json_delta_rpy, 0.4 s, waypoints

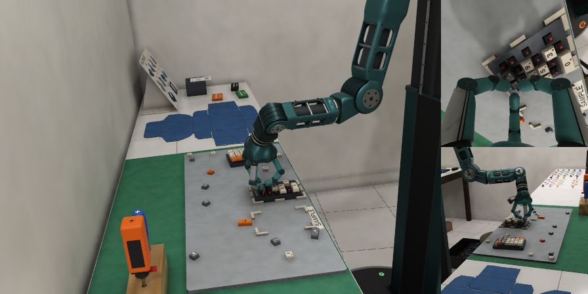R 446 -44 44, 0 0 -100, -32 95 0, 16, tips 0 -16 137, 14 8 137, -15 9 137. Base. Camera 787 1029 663, -19 -90 -39, -96 25 -9

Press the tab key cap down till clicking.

{"arm": {"position": {"x": 0.1, "y": 0.0, "z": 0.1}, "grip": 0.05, "thumb": {"thumb_x": 0.0, "thumb_y": 3.9, "thumb_z": -1.5}, "index": {"index_x": -5.4, "index_y": -3.2, "index_z": -2.0}, "middle": {"middle_x": 5.2, "middle_y": -3.1, "middle_z": -2.0}}}
